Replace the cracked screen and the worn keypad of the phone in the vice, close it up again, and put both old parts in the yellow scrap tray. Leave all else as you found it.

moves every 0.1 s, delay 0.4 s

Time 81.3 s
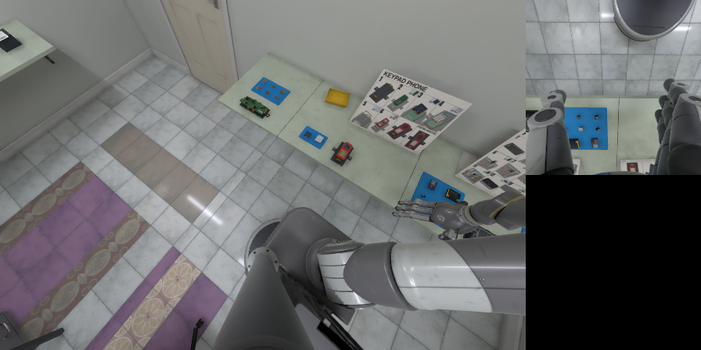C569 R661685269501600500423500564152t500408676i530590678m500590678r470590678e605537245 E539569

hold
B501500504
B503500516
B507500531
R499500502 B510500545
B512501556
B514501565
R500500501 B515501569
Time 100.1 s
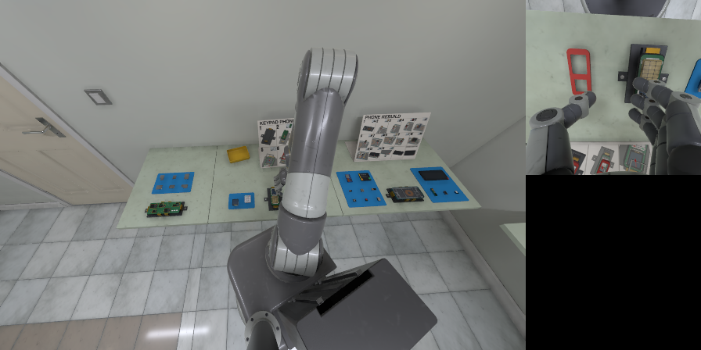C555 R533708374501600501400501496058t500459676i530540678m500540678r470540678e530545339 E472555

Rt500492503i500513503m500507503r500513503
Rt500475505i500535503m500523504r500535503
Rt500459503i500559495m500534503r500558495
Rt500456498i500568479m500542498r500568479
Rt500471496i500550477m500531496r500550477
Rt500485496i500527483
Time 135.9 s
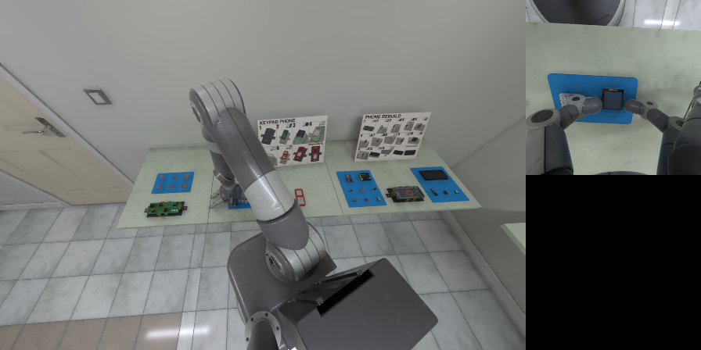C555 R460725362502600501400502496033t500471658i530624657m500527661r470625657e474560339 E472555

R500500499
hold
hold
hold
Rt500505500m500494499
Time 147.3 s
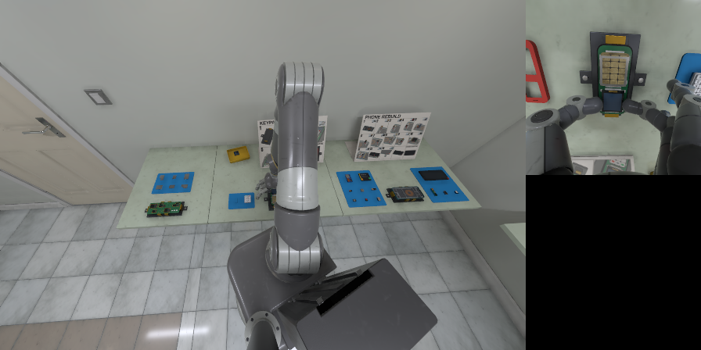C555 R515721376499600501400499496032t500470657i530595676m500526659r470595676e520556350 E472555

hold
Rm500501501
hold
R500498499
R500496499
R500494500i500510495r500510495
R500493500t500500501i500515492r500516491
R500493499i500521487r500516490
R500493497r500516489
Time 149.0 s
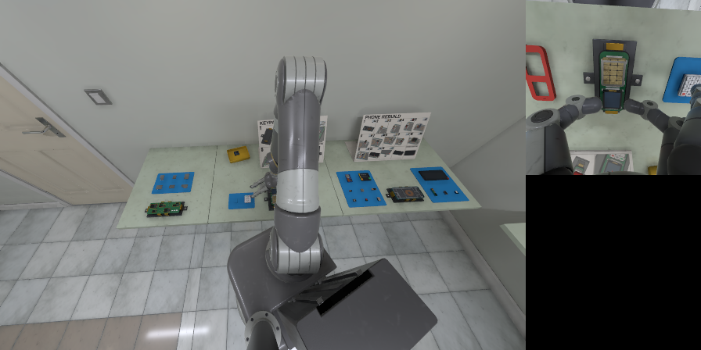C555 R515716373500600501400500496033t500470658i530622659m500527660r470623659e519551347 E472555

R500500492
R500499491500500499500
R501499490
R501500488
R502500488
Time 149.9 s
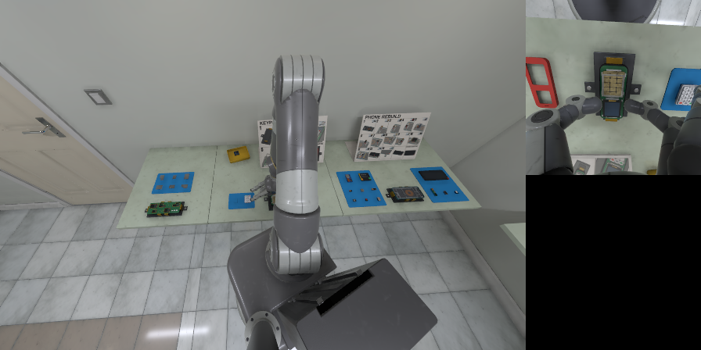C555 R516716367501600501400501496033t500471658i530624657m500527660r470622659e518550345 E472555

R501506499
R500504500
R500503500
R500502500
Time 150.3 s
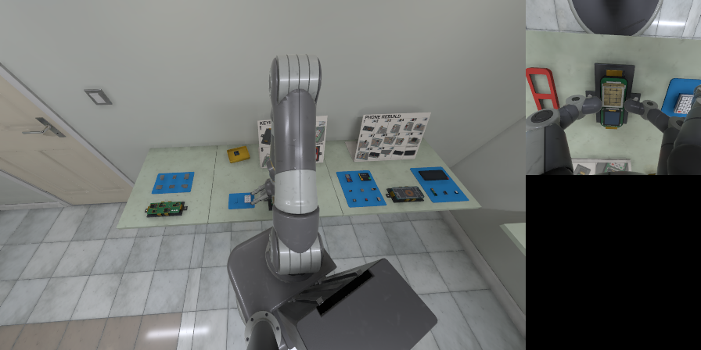C555 R516718363502600501400502496033t500471658i530624657m500527660r470622659e516551346 E472555

R500502500
R500502500
hold
hold
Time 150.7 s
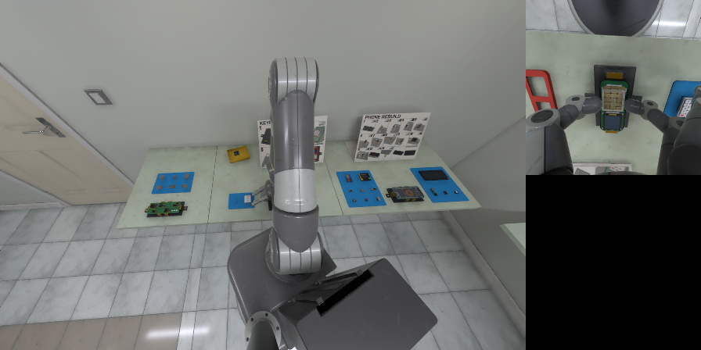C555 R516719363502600501400502496033t500471658i530624657m500527660r470622659e515552347 E472555

hold
Rt500505500m500495500r500502498
hold
Rt500505500m500495500
Rt500500499m500498499
Rt500502498i500496504m500495497r500501499
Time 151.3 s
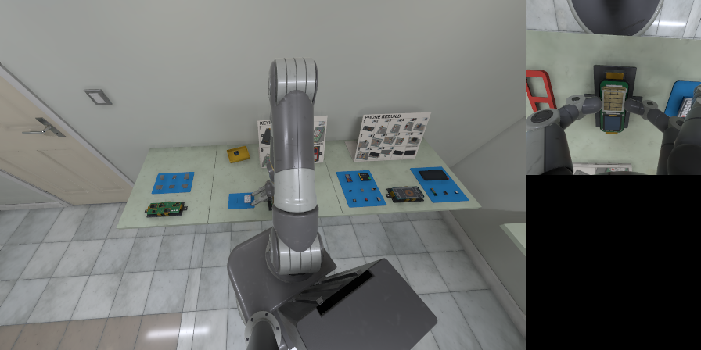C555 R516720363502600501400502496033t500471658i530624657m500527660r470622659e515552347 E472555

Rt500503497i500493506m500493496r500496503
Ri500493506r500493506
Rt500505498i500492506r500492506
Ri500492506m500494498r500494504
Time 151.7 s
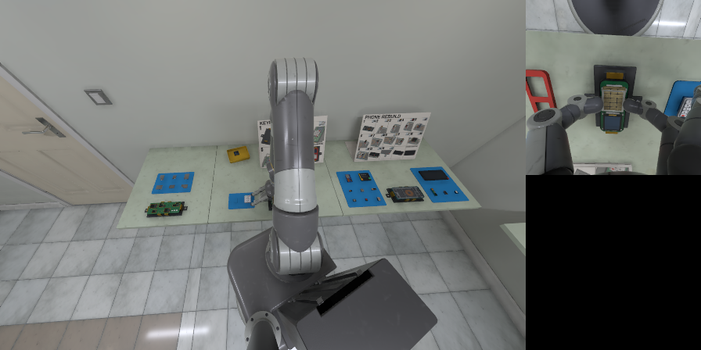C555 R516720363502600501400502496029t500472659i530624657m500525661r470621660e515552347 E472555

Ri500492506
Ri500492505r500495503
Ri500492505r500494504
Ri500493504r500493504
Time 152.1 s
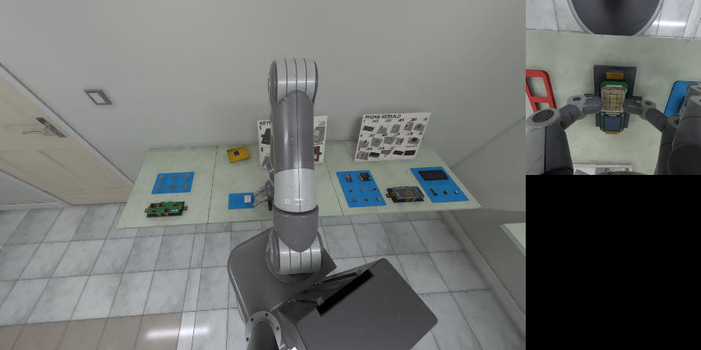C555 R516720363502600501400502496028t500472658i530615665m500524659r470611668e515552347 E472555

R500499500i500492504
hold
R500499499i500494503m500493498r500497501
R500498499i500494503r500497501
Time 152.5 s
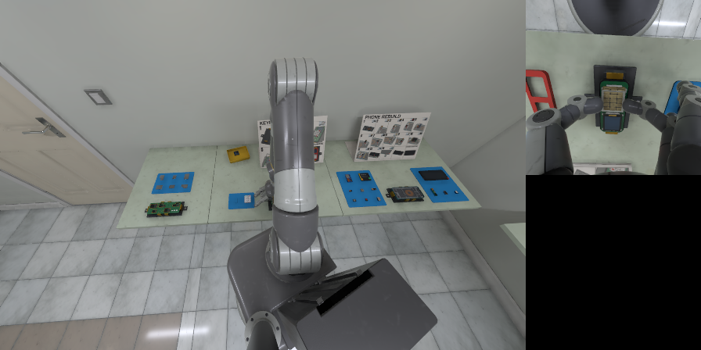C555 R516720363502600501400502496028t500473658i530605671m500524660r470605672e515552347 E472555

R500497500r500496502
R500496500r500496502
R500496500
R500496500
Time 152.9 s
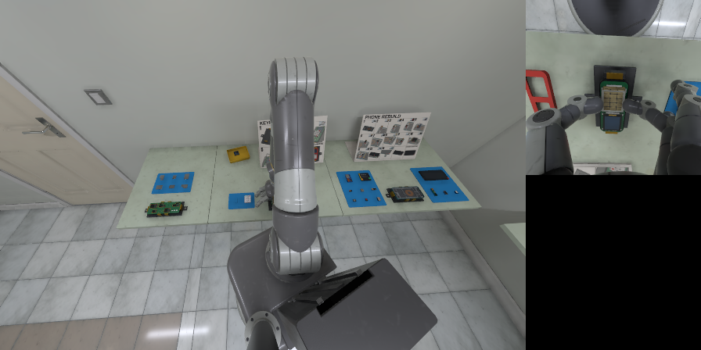C555 R516719363502600501400502496028t500473658i530598675m500524660r470600674e515552347 E472555

R500497500
Rr500498500
hold
hold
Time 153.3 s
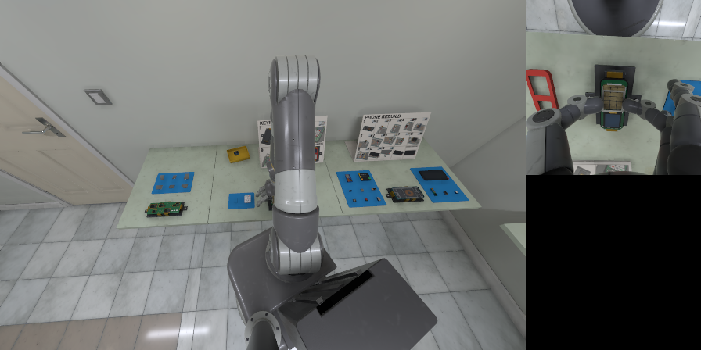C555 R516718363502600501400502496028t500473658i530595676m500524660r470596676e516550345 E472555

R500500502
R500500505
R500501507
R500501508
R500500510500500501500
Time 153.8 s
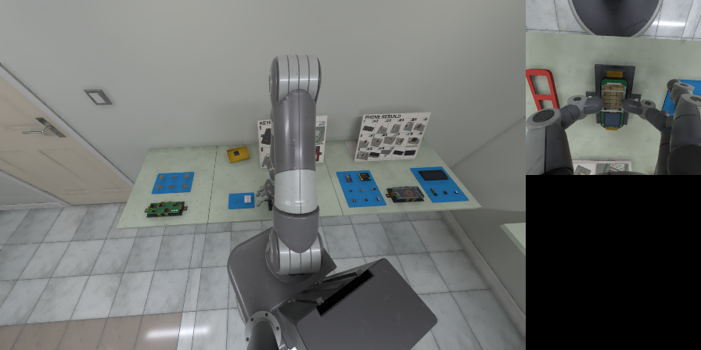C555 R516717363502600501400502496028t500473658i530595676m500524660r470594676e516550345 E472555

R500499511
R499499513
R499500513500500501500
R499500512
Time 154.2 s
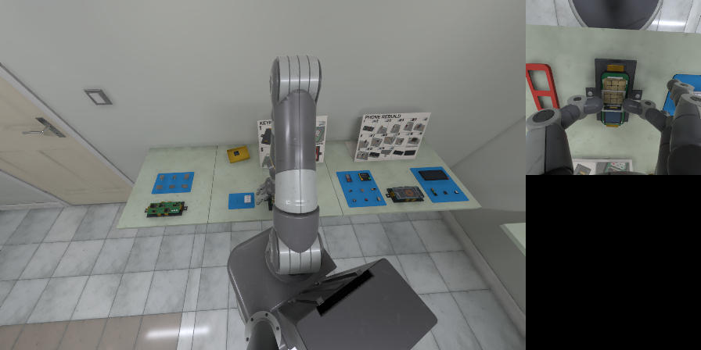C555 R516717366502600501400502496028t500473658i530595676m500524660r470594676e516551346 E472555

R499500511
R499503509
R499505506
R500505504
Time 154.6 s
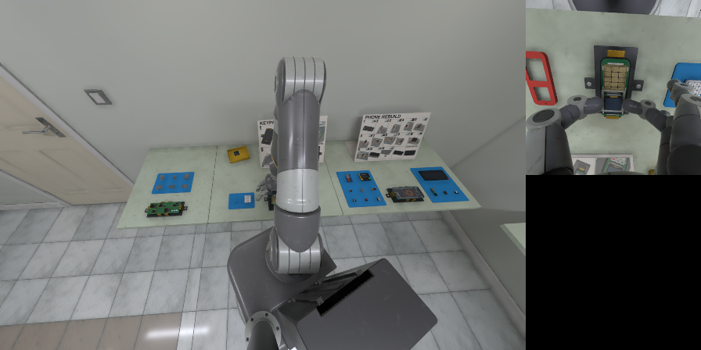C555 R516717372500600500400500496028t500473658i530595676m500524660r470594676e520552347 E472555

R500503502
R500502500
hold
hold
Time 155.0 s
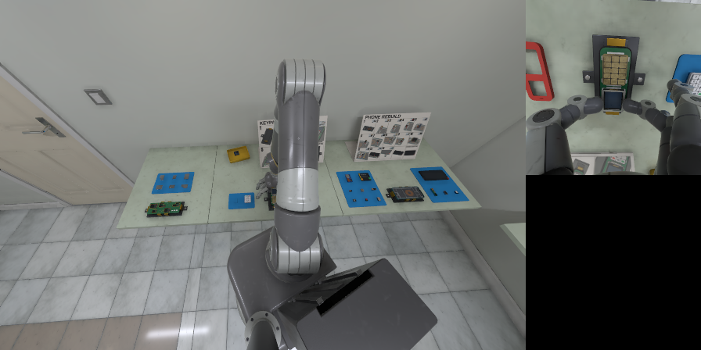C555 R516719375500600500400500496028t500473658i530595676m500524660r470594676e520554349 E472555

hold
R499500500500499501500
hold
hold
R499500499
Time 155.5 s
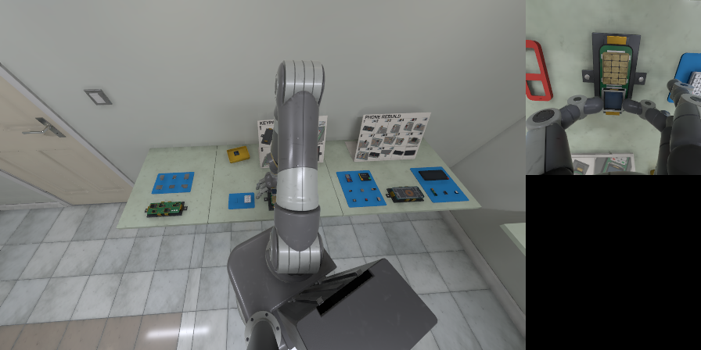C555 R516719376500600501400500496028t500473658i530595676m500524660r470594676e520554349 E472555

R499501499
R500501500
R501501500
R501501500
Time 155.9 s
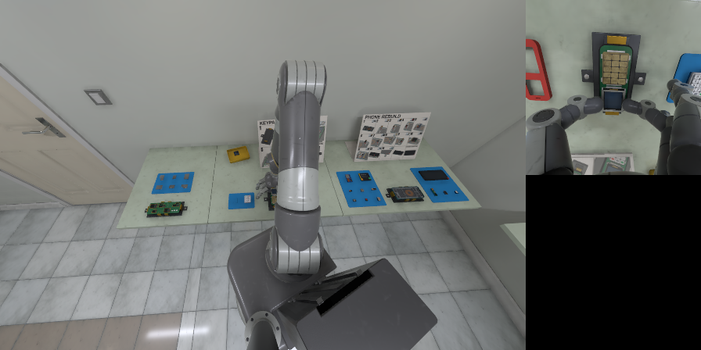C555 R515720376499600501400499495028t500473658i530595676m500524660r470594676e521554349 E472555

hold
R500502500
hold
hold
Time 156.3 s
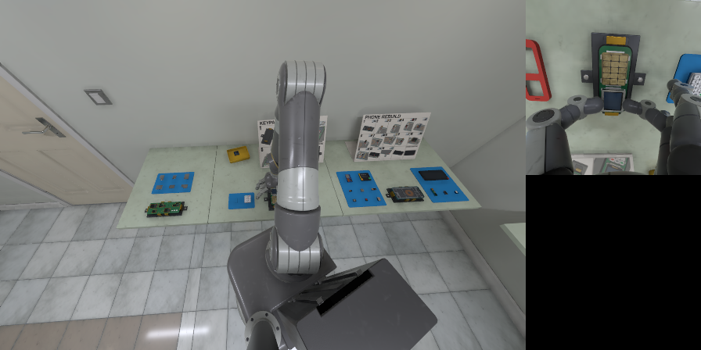C555 R515720375499600501400499495028t500473658i530595676m500524661r470594676e521555350 E472555

hold
hold
hold
R499501500
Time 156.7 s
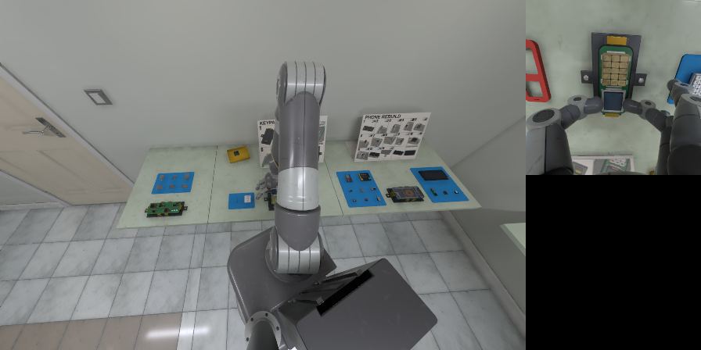C555 R515721375499600501400499495028t500473658i530595676m500524660r470594676e521555350 E472555

hold
R500502500
R500503500
hold
R500504500
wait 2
R500502500t500503499m500494498
Rt500501500m500498500
R499501500t500499500m500501500
R499500500t500498500m500502500
hold
R500500500
Ri500502499m500501500r500502499
R501499500i500508496m500501500r500509496
R501498500i500517491r500516492
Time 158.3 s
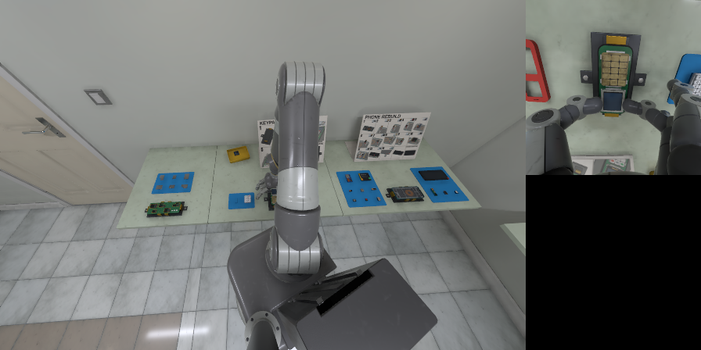C555 R515721375499600501400499495030t500471657i530595676m500525660r470594676e520555350 E472555

R501498500i500522486r500521488
R500498500i500519487r500519488
R500497500i500512491r500514489
R500496500i500508494r500508493
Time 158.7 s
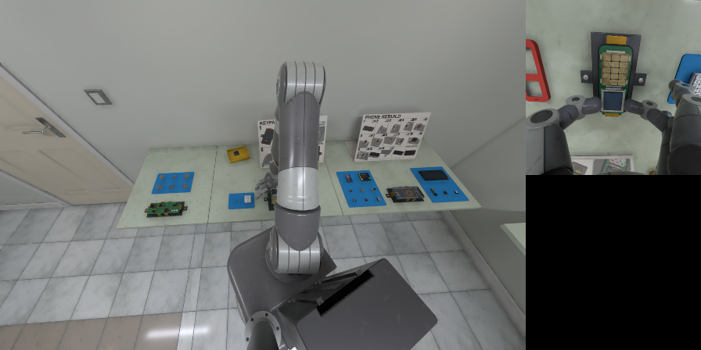C555 R516720375499600501400499495032t500471657i530603673m500526660r470602673e521555350 E472555

R500497500500500499500i500504496r500505496
Ri500502498
Ri500503497r500502499
hold
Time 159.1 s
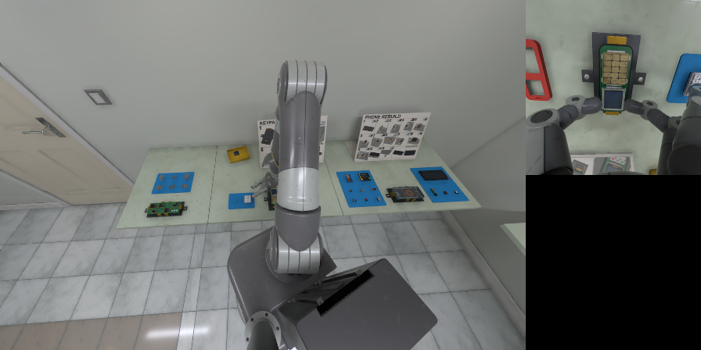C555 R516719375499600501400499495033t500471657i530622659m500527660r470621660e521554349 E472555

hold
Rt500505501i500503497m500495500
hold
Rm500495500
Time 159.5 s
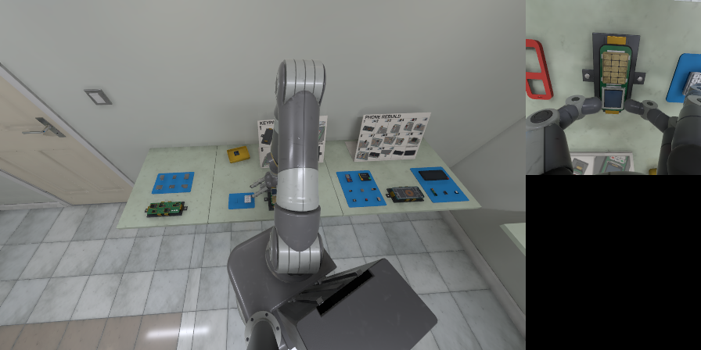C555 R516719376500600501400500495033t500470657i530621660m500527660r470624657e520554349 E472555

Rt500499500m500499500
Rt500502499i500503497m500495498r500500499
Rt500502500i500504496m500499500r500502498
Rt500502499i500504497m500496499r500501499
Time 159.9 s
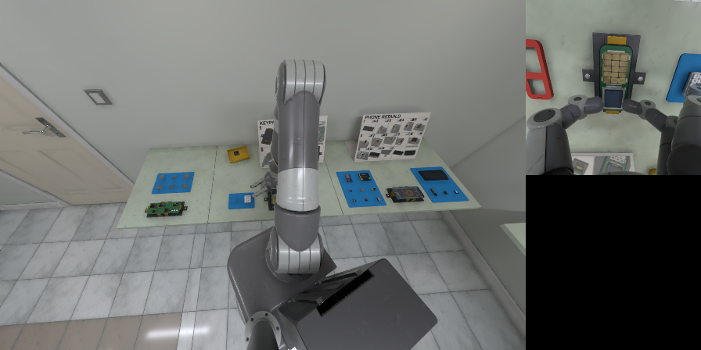C555 R516719376500600501400500495024t500475658i530621661m500522660r470623659e520554349 E472555

Rt500505498i500500499m500493497r500499500
Rt500501500i500505496m500501501r500505496
Ri500503497r500505496
Rm500505502r500503497
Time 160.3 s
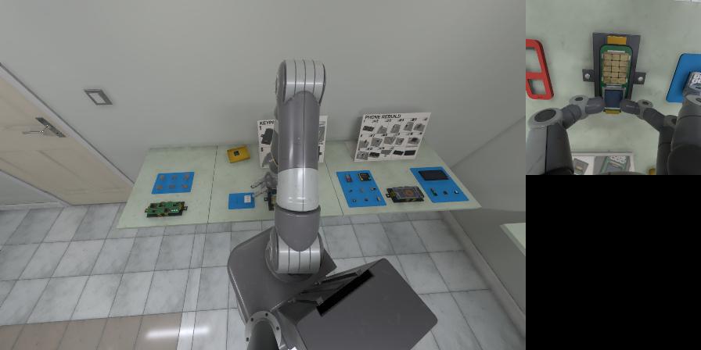C555 R516719376500600501400500495021t500476658i530620661m500520659r470621660e520554349 E472555

R500501500r500504496
Rr500502498
R499501500
R499501500
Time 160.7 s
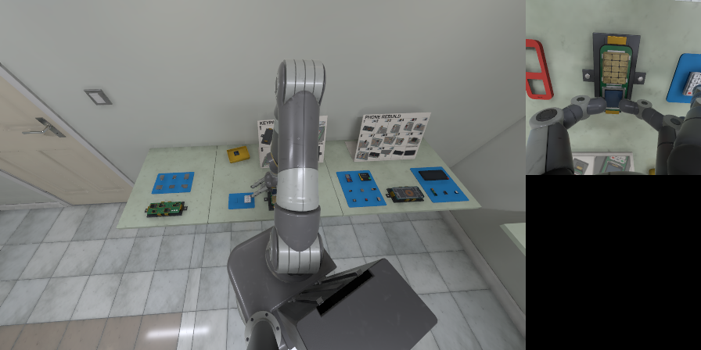C555 R516719376500600501400500495019t500477658i530624657m500520660r470623659e520554349 E472555

R500502500
R500502500
R500502500
R500502500
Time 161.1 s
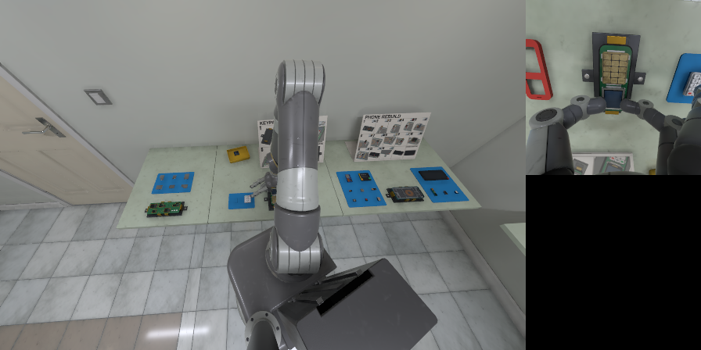C555 R515719376500600500400500495021t500477658i530624657m500521660r470625657e520554349 E472555

R500502499
R500503499
R500504499
R500504499m500500501
R500504500
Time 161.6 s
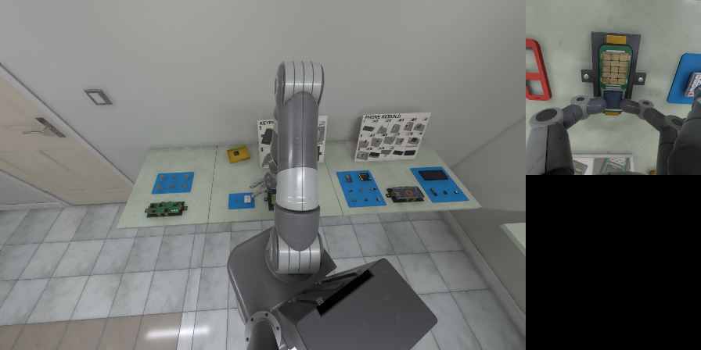C555 R515720376500600501400500495021t500477657i530624657m500521659r470625657e519555350 E472555

Rm500500502
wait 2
R500503500t500500502
R500501500m500501503
R500500500
R501498499
R500496499t500499501
R500495499t500500499
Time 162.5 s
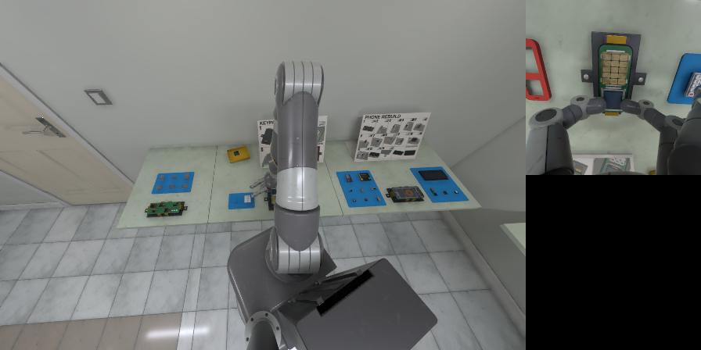C555 R515720376500600501400500495021t500477658i530624657m500521660r470625657e520555350 E472555

R500494500t500500499m500500499
R500494500
R500496500
Rm500500499
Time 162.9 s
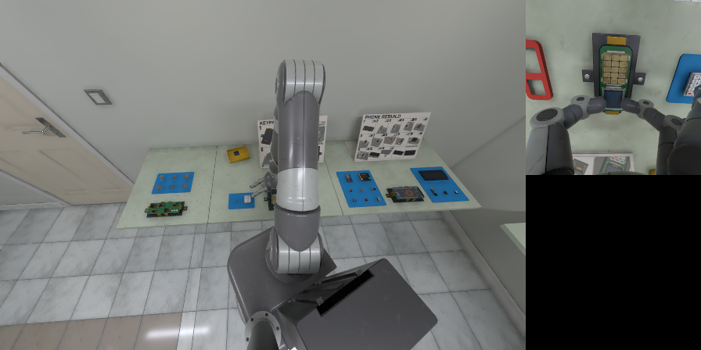C555 R515718375500600501400500495022t500477659i530624657m500522662r470625657e520553348 E472555

hold
hold
R500499499t500494500m500505500
R500497496500501500500
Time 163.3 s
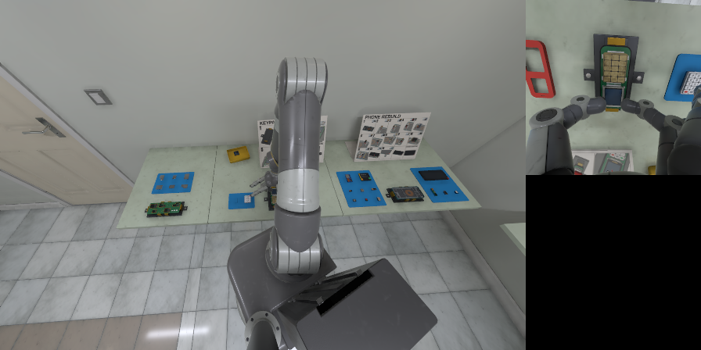C555 R516717375500600501400500495021t500477658i530624657m500521660r470625657e520552347 E472555

R500497493m500505500
R501499490
R501500488
R501499488
R501499487
R501500487
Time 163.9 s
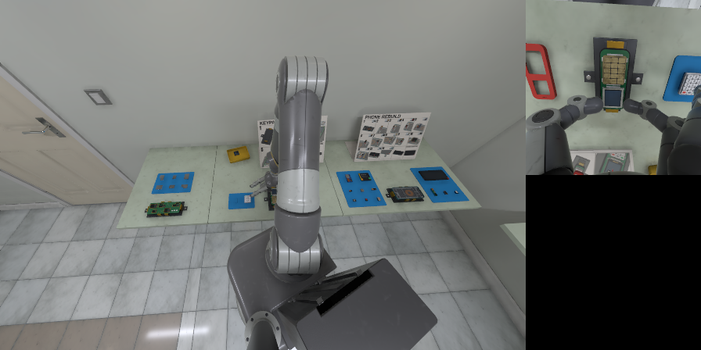C555 R516716373500600501400500496031t500472658i530624657m500526660r470625657e520551346 E472555

R501502486
R501502488
R500504491
R500507496
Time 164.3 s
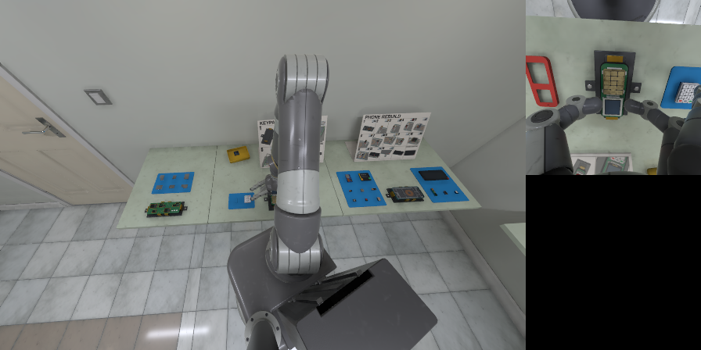C555 R516716368500600501400500496033t500471658i530624657m500527660r470625657e519550345 E472555

R500507498
R500505499
R500503500
R500502500
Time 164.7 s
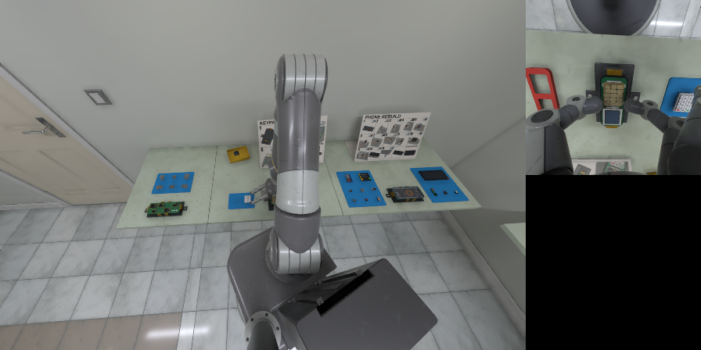C555 R516717363500600501400500496033t500471658i530624657m500527660r470625657e518550346 E472555

R500502500
hold
R500501500
hold
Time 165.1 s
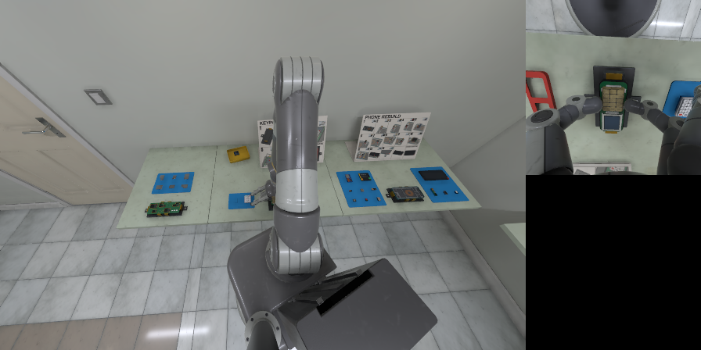C555 R516719363500600501400500496033t500471658i530624657m500527660r470625657e518552347 E472555

hold
hold
Rt500506500m500495500
R500501499
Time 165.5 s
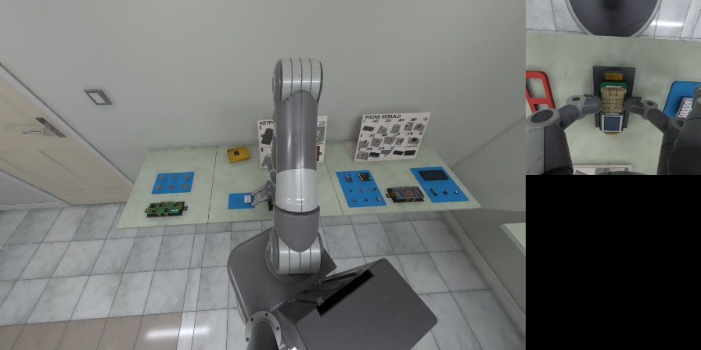C555 R516720363500600500400500496033t500471658i530624657m500527660r470625657e518552347 E472555

Rt500506500m500495500
Rt500499500m500499500
Rt500500499i500499501m500495498r500498502
Rt500502498i500493506m500492496r500493506
Rt500504498m500490495
Ri500492506r500492506
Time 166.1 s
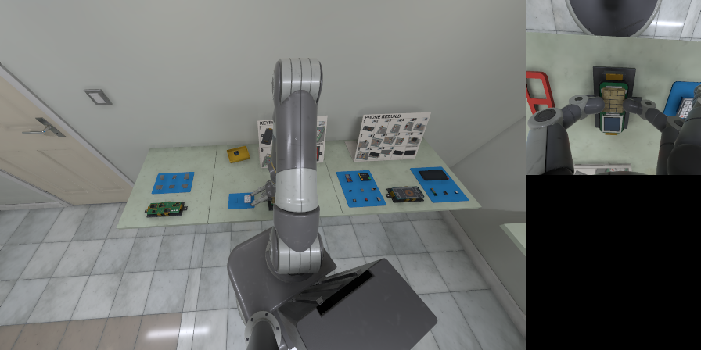C555 R516720363500600501400500496027t500475658i530624657m500525661r470625657e518552348 E472555

R500500500t500505498i500492506r500492506
Ri500492506r500492506
Ri500492505r500492505
Ri500492505r500492505
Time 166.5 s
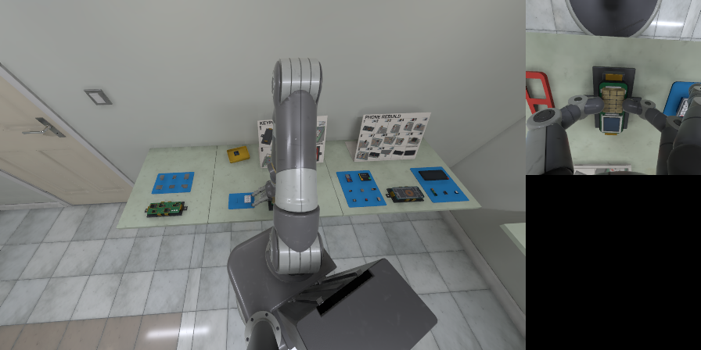C555 R516720363500600501400500496027t500474658i530618663m500524660r470618663e518552348 E472555

Ri500492505r500492505
Ri500492505r500492505
Ri500492505r500492505
hold
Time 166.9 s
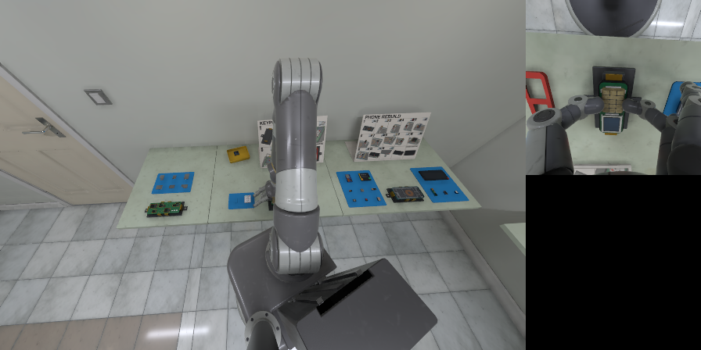C555 R516720363500600501400500496026t500474658i530609669m500524660r470609669e518552348 E472555

hold
hold
hold
R500499500
